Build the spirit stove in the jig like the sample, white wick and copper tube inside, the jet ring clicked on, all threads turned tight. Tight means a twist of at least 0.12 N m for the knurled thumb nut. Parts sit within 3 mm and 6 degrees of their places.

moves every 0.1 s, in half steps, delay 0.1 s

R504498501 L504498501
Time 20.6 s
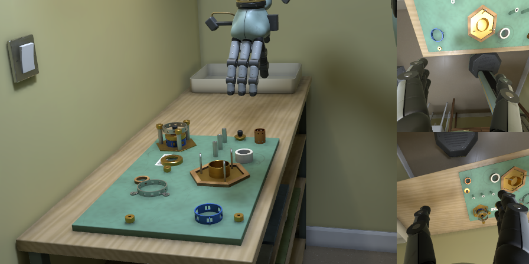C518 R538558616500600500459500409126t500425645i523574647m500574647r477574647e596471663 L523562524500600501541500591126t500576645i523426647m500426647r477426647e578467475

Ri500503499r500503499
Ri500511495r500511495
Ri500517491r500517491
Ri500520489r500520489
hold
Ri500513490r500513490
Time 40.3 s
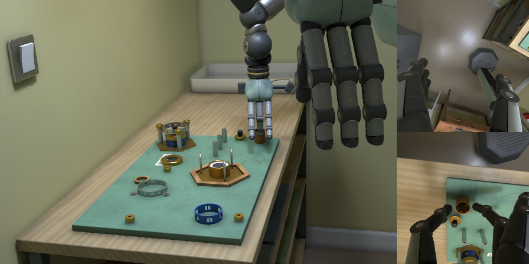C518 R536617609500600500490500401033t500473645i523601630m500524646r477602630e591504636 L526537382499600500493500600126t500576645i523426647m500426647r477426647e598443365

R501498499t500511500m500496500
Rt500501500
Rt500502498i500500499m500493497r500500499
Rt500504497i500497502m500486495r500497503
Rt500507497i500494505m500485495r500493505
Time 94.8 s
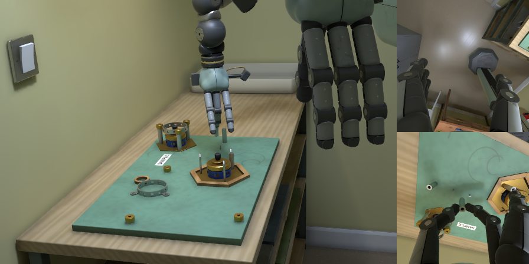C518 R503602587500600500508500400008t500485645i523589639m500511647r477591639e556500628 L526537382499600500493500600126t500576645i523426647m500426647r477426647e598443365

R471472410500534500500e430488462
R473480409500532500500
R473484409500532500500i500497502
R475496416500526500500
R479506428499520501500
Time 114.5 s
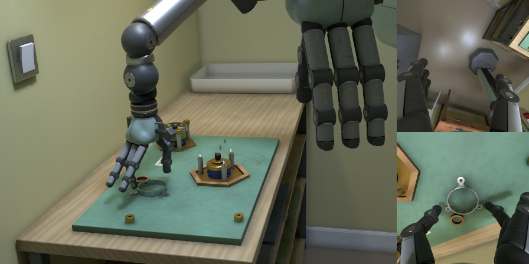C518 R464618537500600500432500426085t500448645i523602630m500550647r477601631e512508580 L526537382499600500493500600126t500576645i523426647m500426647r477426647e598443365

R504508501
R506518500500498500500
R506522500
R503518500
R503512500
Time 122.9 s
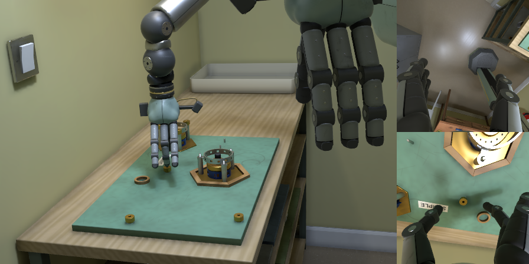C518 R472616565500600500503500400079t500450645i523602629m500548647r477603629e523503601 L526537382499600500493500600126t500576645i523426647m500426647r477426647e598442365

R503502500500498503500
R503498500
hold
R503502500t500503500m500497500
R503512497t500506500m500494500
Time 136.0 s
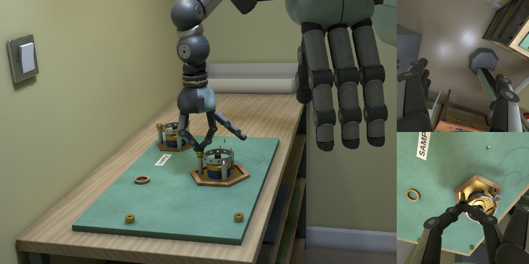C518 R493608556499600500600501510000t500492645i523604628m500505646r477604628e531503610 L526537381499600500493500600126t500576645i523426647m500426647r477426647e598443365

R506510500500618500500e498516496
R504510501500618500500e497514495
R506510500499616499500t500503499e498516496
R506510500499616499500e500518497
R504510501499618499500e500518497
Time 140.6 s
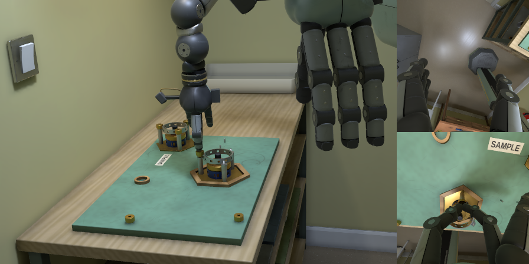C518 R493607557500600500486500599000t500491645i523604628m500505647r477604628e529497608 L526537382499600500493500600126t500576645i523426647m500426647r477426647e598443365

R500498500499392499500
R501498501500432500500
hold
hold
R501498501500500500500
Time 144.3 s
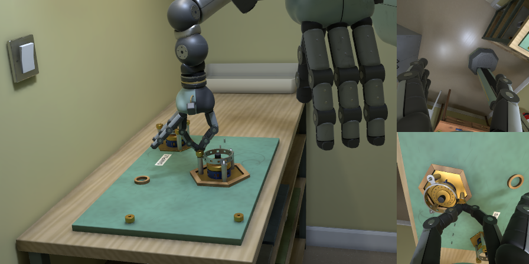C518 R492608557500600500401500512000t500491644i523604627m500505646r477604628e533512611 L526537382499600500493500600126t500576645i523426647m500426647r477426647e598442365

R503508497500506500500
hold
hold
R503500497
R503494497500492500500
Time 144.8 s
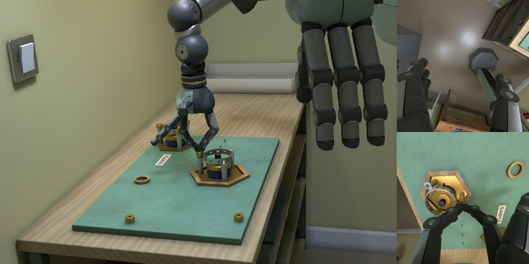C518 R493608557500600500403500524000t500492644i523604627m500505646r477604628e533513611 L526537382499600500493500600126t500576645i523426647m500426647r477426647e598442365

R501492499500452500500e493482496
R503494500499410501500e493470499
R504496498497390500500
R503498500499386499500
R503498500500384500500
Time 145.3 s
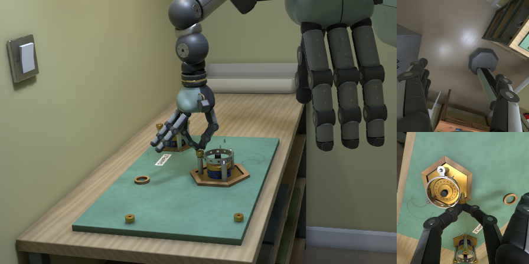C518 R493607556500600500414500448000t500491645i523604627m500505647r477604628e532508611 L526537382499600500493500600126t500576645i523426647m500426647r477426647e598443365

R503500500500386500500e491488492
R503500500500386500500
R503498500500386500500
R504500501500386500500e494490495
R504500501499386499500
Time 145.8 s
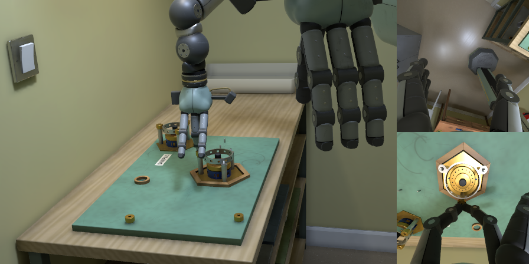C518 R493607556500600500494500400000t500491645i523604627m500505647r477604628e532506611 L526537382499600500493500600126t500576645i523426647m500426647r477426647e598442365

R503498500499386499500
R503498503500386500500e493488493
R503498503500384500500
R501498501500382500500
R503500500499384499500
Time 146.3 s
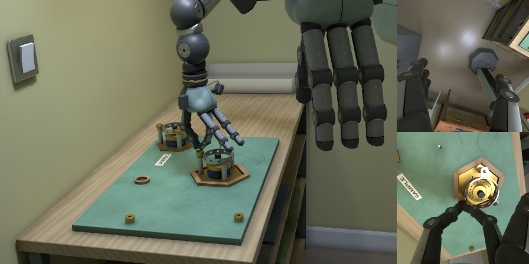C518 R493607556500600500585500447000t500491645i523604627m500505647r477604628e531502610 L526537382499600500493500600126t500576645i523426647m500426647r477426647e598442365

R503498503499384499500
R502498504500386500500
R500498503499384501500
R501500501499386501500e494486498
R501500501500386500500
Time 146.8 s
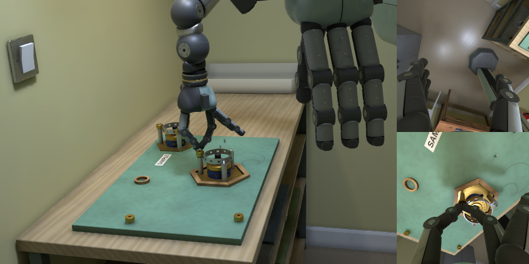C518 R493607556500600500587500550000t500491645i523604627m500505647r477604628e530500610 L526537382499600500493500600126t500576645i523426647m500426647r477426647e598442365

R501498501500384500500
R501498501499384499500
R499498501500384500500e491482489
R499500501500386500500
R500498500500386500500
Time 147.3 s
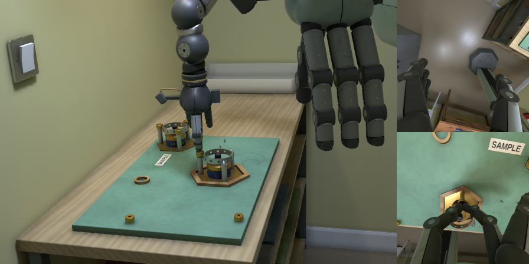C518 R493607557500600500496500600000t500491645i523604627m500505647r477604628e529496608 L526537382499600500493500600126t500576645i523426647m500426647r477426647e598443365

R501498499500392500500
R503498500500432500500
R503500503500476500500
R501498501
hold
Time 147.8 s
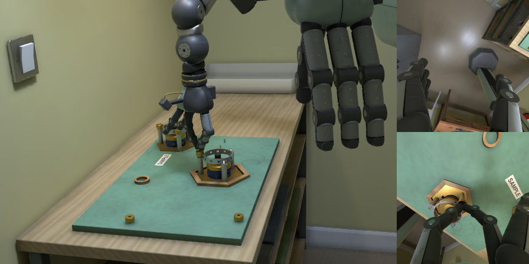C518 R493607556500600500438500579000t500491645i523604627m500505647r477604628e528494607 L526537382499600500493500600126t500576645i523426647m500426647r477426647e598443365

R501500501
R501508501
R503514500500508500500
R503512500500548500500
R504510501500592500500
R504510501500612500500
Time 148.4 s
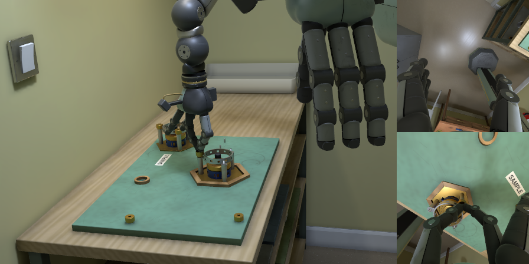C518 R493608556500600500451500587000t500492644i523604627m500505647r477604628e528495607 L526537382499600500493500600126t500576645i523426647m500426647r477426647e598443365

R504510501500616500500
R504510501500618500500
R506510500500616500500
R506510500500616500500e500516500
R506510500500616500500e500512500
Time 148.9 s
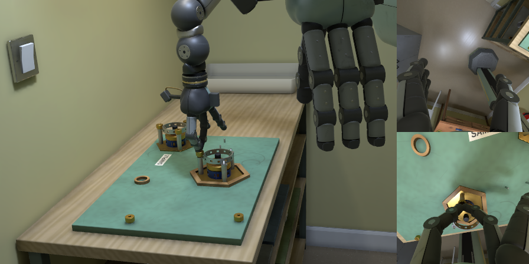C518 R493608557500600500552500586000t500492644i523604627m500506647r477604628e530500609 L526537382499600500493500600126t500576645i523426647m500426647r477426647e598443365

R504510498500618500500
R504510498500616500500
R504510498500616500500
R503510497500618500500e498518496
R503510497500618500500e497516495
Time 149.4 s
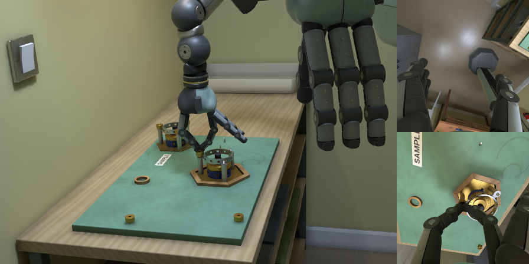C518 R493608556499600500599501485000t500492644i523604627m500506646r477604628e531504610 L526537382499600500493500600126t500576645i523426647m500426647r477426647e598442365

R503510497500618500500e500512500
R503510497500618500500
R501510499500618500500
R501510499499616499500
R501510499499616499500
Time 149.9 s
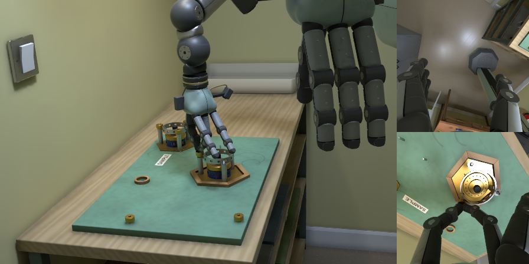C518 R493608556499600501543501410000t500492644i523604627m500505646r477604628e531507610 L526537381499600500493500600126t500576645i523426647m500426647r477426647e598443365

R501510499500616500500e500514497
R501510501500618500500e500512497
R501510501499616501500e503512500
R501510501499616501500e504516501
R503510500499616501500e504516501
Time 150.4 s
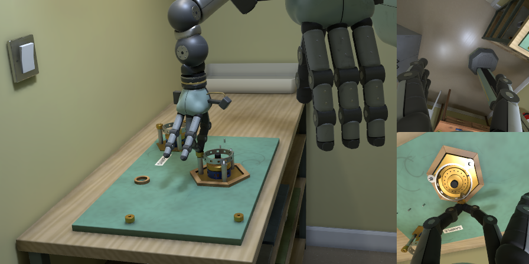C518 R492608556500600500440500420000t500491644i523604627m500505646r477604628e532510611 L526537381499600500493500600126t500576645i523426647m500426647r477426647e598443365

R504510501500618500500e503516500
R504510501500616500500e503514500
R504508501500608500500
R503508500500570500500
hold
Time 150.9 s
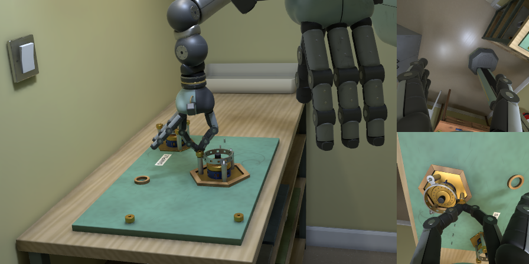C518 R492608556500600500402500519000t500492644i523604627m500505646r477604628e533513611 L526537382499600500493500600126t500576645i523426647m500426647r477426647e598443365

hold
hold
R504500498
R504494498499494501500
R503492500499454501500e494480498
R501494499500410500500e488470495
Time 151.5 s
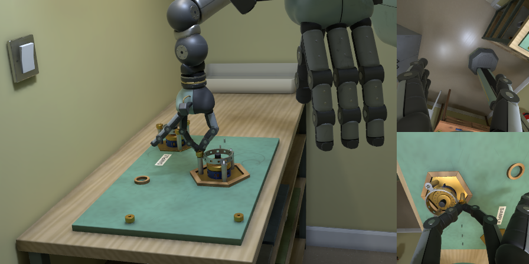C518 R492608556500600500402500522000t500491645i523604627m500505647r477604628e534513612 L526537382499600500493500600126t500576645i523426647m500426647r477426647e598443365

R503496497500388500500
R504498498500386500500
R503498500499384499500e494490495
R503500500499384499500
R503500500500386500500
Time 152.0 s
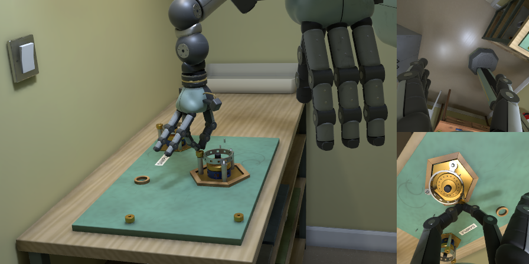C518 R493607555500600500427500431000t500491645i523604627m500505647r477604628e532508611 L526537382499600500493500600126t500576645i523426647m500426647r477426647e598442365

R504500501500386500500e496486499
R504498501499384499500
R504498501499384499500
R504498501500384500500
R504498501500384500500e496486496
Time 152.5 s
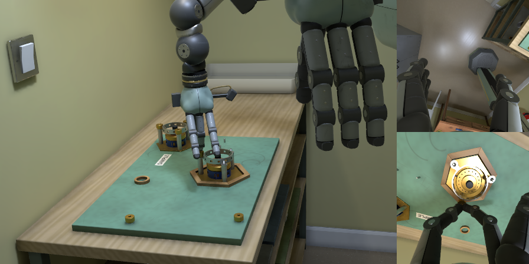C518 R493607556500600500536500407000t500491645i523604627m500505647r477604628e531505610 L526537382499600500493500600126t500576645i523426647m500426647r477426647e598443365

R503500503500386500500
R501500501499386499500
R503500503499386499500
R501498501499384501500
R503498503500384500500
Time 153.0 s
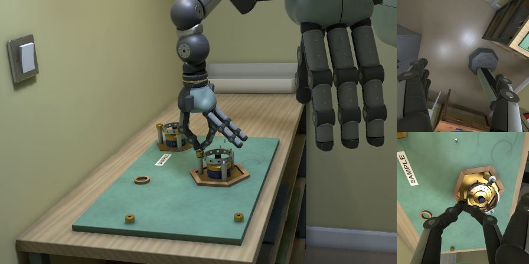C518 R493607556500600500597500477000t500491645i523604627m500505647r477604628e531502610 L526537382499600500493500600126t500576645i523426647m500426647r477426647e598443365

R502498504500384500500
R500498503500384500500e493484493
R500500503500384500500
R499498501500384500500
R501498501499386499500
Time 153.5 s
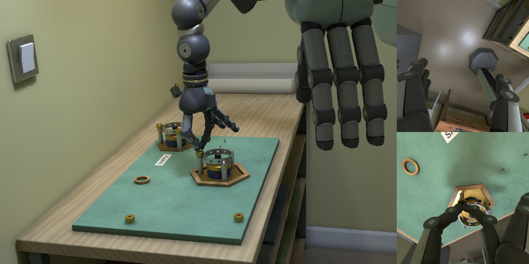C518 R493607557500600500557500582000t500491645i523604627m500505647r477604628e530499609 L526537382499600500493500600126t500576645i523426647m500426647r477426647e598443365

R500498500499386499500e491484489
R499500501500386500500
R499498499499386501500
R500498500500392500500
R501498501500432500500
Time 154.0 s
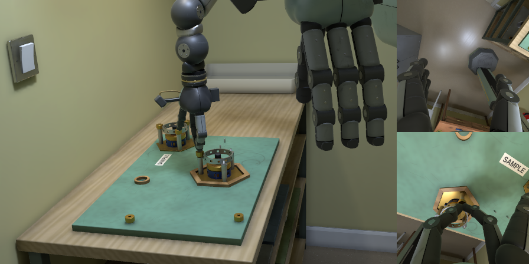C518 R493607556500600500456500590000t500491645i523604627m500505647r477604628e528495607 L526537382499600500493500600126t500576645i523426647m500426647r477426647e598443365

hold
hold
hold
R503500500500500500500
hold
R503508500
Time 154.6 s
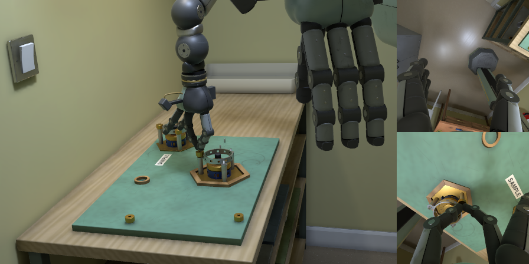C518 R493607556500600500439500579000t500491645i523604627m500505647r477604628e528495607 L526537382499600500493500600126t500576645i523426647m500426647r477426647e598443365

R501516501500508500500
R503512503500548500500
R503510503500592500500
R503510503500612500500
R504510501500616500500
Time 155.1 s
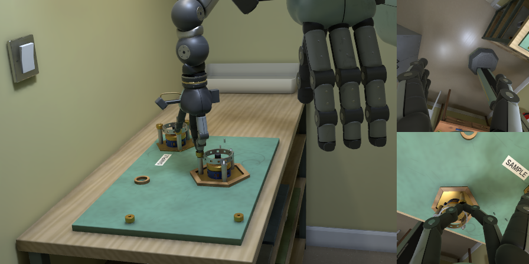C518 R493608556500600500490500599000t500492645i523604627m500505647r477604628e529498608 L526537381499600500493499600126t500576645i523426647m500426647r477426647e598443365

R504510501500616500500
R506510500500616500500e500518500
R506510500501618499500e500512500
R506510500501618499500e501514501
R506510500500616500500e503520503
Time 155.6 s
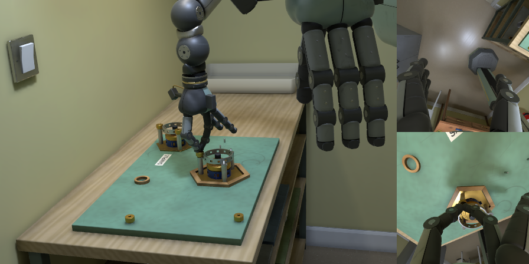C518 R493608556500600500577500564000t500492644i523604627m500506646r477604628e530501610 L526537382499600500493500600126t500576645i523426647m500426647r477426647e598443365

R507510498500616500500e500520497
R505510497500616500500e498520496
R504510498501618499500e500518500
R504510498500618500500e501516501
R504510498500618500500
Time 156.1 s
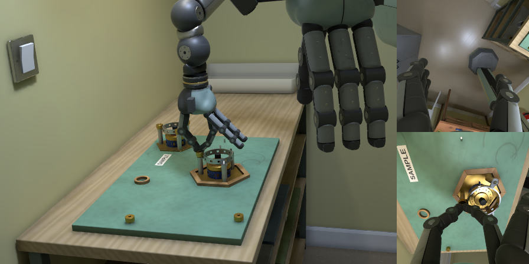C518 R493608556499600500588501453000t500492644i523604627m500505646r477604628e531505611 L526537381499600500493499600126t500576645i523426647m500426647r477426647e598443365

R503510500500616500500
R504510501499616499500
R504510501499618499500
R504510501499616499500e500514497
R506510500500616500500e498512496
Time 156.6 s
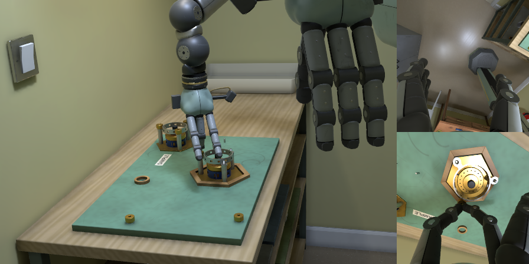C518 R493608556499600500511500401000t500491645i523604627m500505646r477604628e532508611 L526537382499600500493500600126t500576645i523426647m500426647r477426647e598443365

R506510500500618500500e500514497
R506510500499618499500e501516499
R506510500499616499500e503518500
R506510500499616499500e504518501
R504510498499616501500e503516500
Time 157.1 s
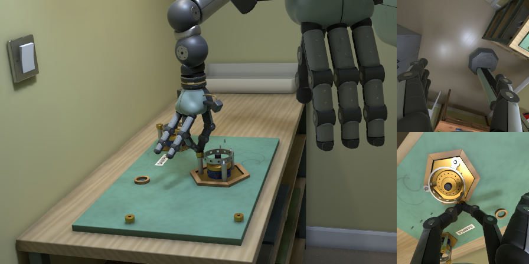C518 R492608556500600500412500452000t500491644i523604627m500505646r477604628e533511611 L526537382499600500493500600126t500576645i523426647m500426647r477426647e598443365

R504510498499618501500e503514500
R504510498500610500500e503514500
R503510497500568500500
hold
R504510496499506501500
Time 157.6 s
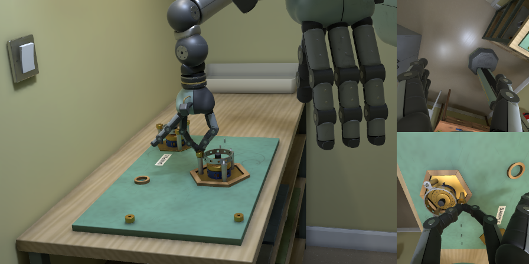C518 R492608557500600501403500523000t500492644i523604627m500505646r477604628e533513611 L526537382499600500493500600126t500576645i523426647m500426647r477426647e598443365

hold
hold
R501500496
R501494496499492499500e493484496
R501492496500452500500e491474498
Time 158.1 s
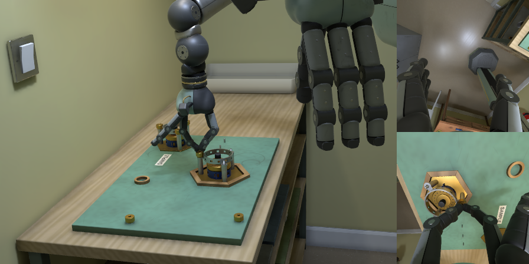C518 R493608556500600500403500524000t500491645i523604627m500505647r477604628e534513612 L526537382499600500493500600126t500576645i523426647m500426647r477426647e598443365

R503494497500408500500e491482495
R506498500500388500500
R503498500499386499500
R503498500499386499500e496484499
R503498500499386501500
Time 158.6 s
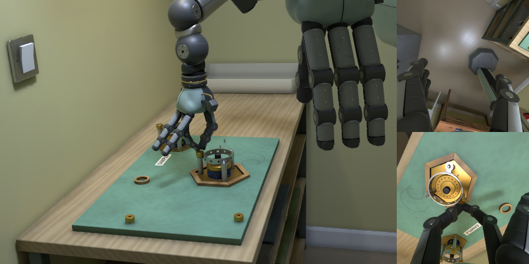C518 R493607555500600500427500432000t500491645i523604627m500505647r477604628e532508611 L526537382499600500493500600126t500576645i523426647m500426647r477426647e598443365

R503498500500384500500
R504500501500384500500
R503498500499386499500e493488493
R504500501499384499500
R503498503500384500500
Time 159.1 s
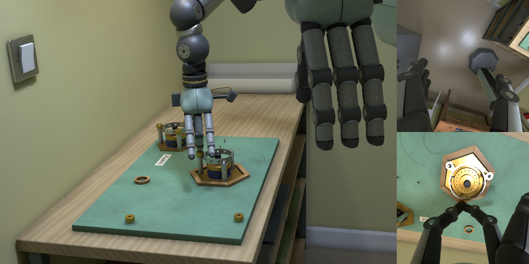C518 R493607555500600500515500401000t500491645i523604627m500505647r477604628e531506611 L526536382499600500493500600126t500576645i523426647m500426647r477426647e598443365

R503500503500386500500e494490495
R501498501500386500500
R503498503500384500500
R504500501499384499500
R503500503499384499500
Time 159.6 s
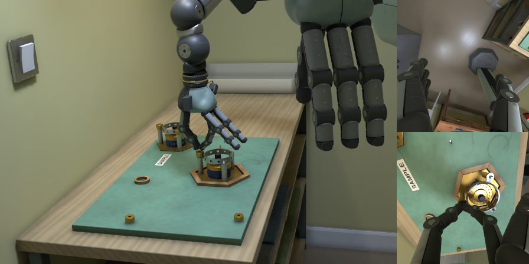C518 R494607556500600500597500477000t500491645i523604627m500505647r477604628e531503610 L526537382499600500493500600126t500576645i523426647m500426647r477426647e598442365

R500498503499384501500
R501498501499384501500
R501498501500386500500e488484492
R501498501500384500500
R499498501500384500500
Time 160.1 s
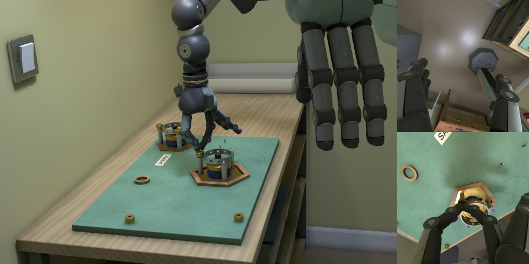C518 R493607556500600500566500575000t500491645i523604627m500505647r477604628e530499609 L526537382499600500493500600126t500576645i523426647m500426647r477426647e598443365

R499500501500384500500
R499500501500386500500e493484493
R501498501499386499500
R500498500499386499500
R500498500500392500500
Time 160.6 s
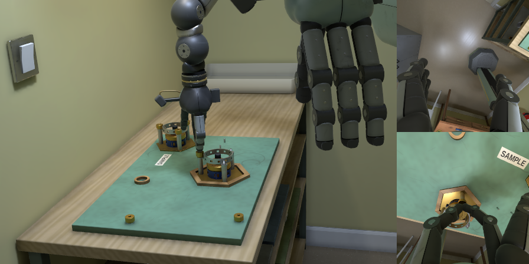C518 R493607556500600500475500597000t500491645i523604627m500505647r477604628e529496608 L526537382499600500493500600126t500576645i523426647m500426647r477426647e598442365

R503498500500432500500
R503498500500476500500e494492492
hold
hold
R501512501
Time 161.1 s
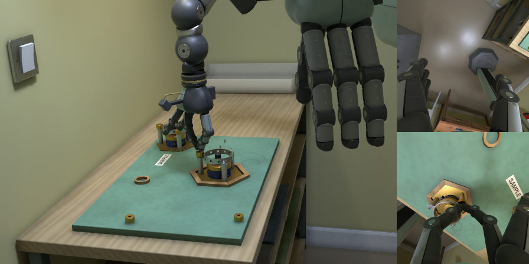C518 R493607556500600500438500579000t500491645i523604627m500505647r477604628e528494607 L526537382499600500493500600126t500576645i523426647m500426647r477426647e598443365

R501522501500508500500
R503516500500548500500
R503516503500594500500
R503516503500616500500
R503516503500618500500m500496499e502524504
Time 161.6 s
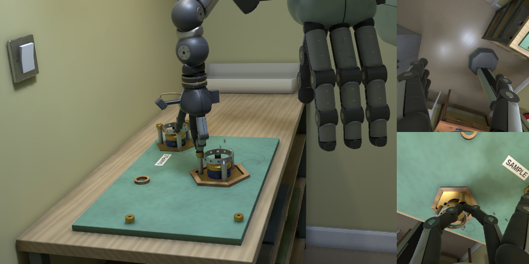C518 R493608556500600500490500600000t500492644i523604627m500506646r477604628e529498608 L526537381499600500493499600126t500576645i523426647m500426647r477426647e597443365

R504516501500620500500e500520503
R504516501500620500500e500522500
R506516502500620500500e501524501
R507516501500620500500e503520503
R506516500501620499500m500497500
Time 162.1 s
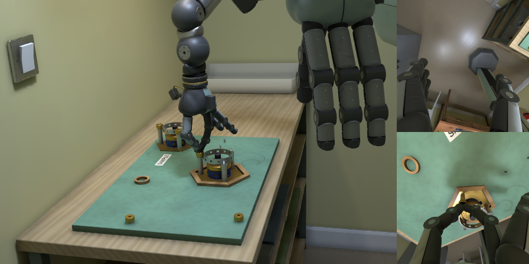C518 R493608556499600500578501563000t500493644i523604627m500507646r477604628e530500609 L526537381499600500493500600126t500576645i523426647m500426647r477426647e597442365

R506516500501622499500
R505516497500620500500
R505516497500620500500
R505516497499618499500e498518496
R503516497499618499500e498516496
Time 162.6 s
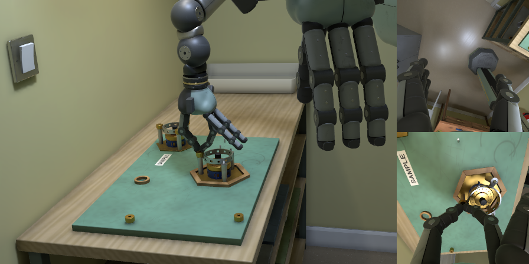C518 R493608556499600500591501458000t500493644i523604627m500506646r477604628e531505610 L526537382499600500493500600126t500576645i523426647m500426647r477426647e598443365

R503516497500620500500e498520496
R503516497500620500500e500522497
R503516497500620500500e501522499
R501516499499620499500e501518499
R501516499497618500500e501516499
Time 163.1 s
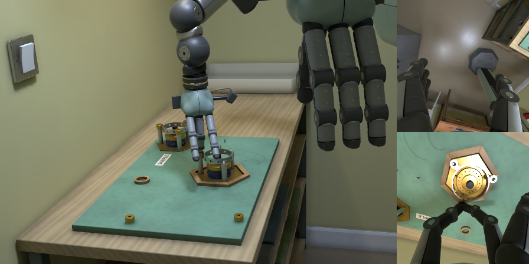C518 R493608556500600501503501400000t500492644i523604627m500505646r477604628e531508610 L526537381499600500493500600126t500576645i523426647m500426647r477426647e597442365

R503516500499620501500
R503516500500620500500
R503516500499620499500
R504516501500620500500
R504516501500612500500e503514500
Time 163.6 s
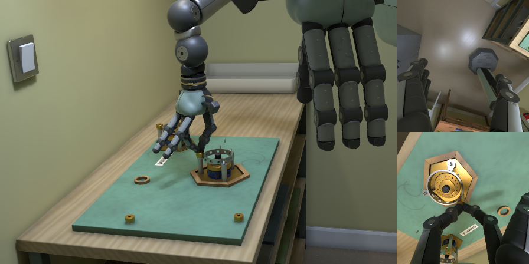C518 R492608556500600500408500461000t500492644i523604627m500505646r477604628e533512611 L526537382499600500493500600126t500576645i523426647m500426647r477426647e598443365

R504516501500572500500
hold
R504516501500506500500
hold
hold
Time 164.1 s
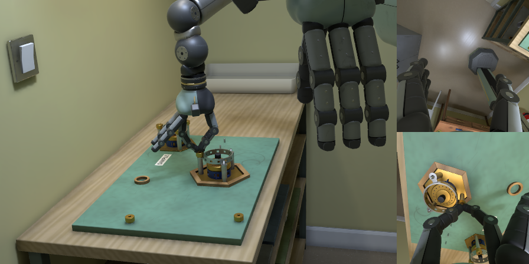C518 R492608556500600500400500492000t500492644i523604627m500505646r477604628e533512611 L526537381499600500493500600126t500576645i523426647m500426647r477426647e598442365

R506502502t500497501i500499501m500504501r500498502
R507492504500494500500t500493501m500508501e500486503
R504490504499456501500t500490500i500499501m500510500e497472503
R503492500497414500500t500489500i500499501m500511500e494478498
R504496501499392499500t500490500m500510500e496490496
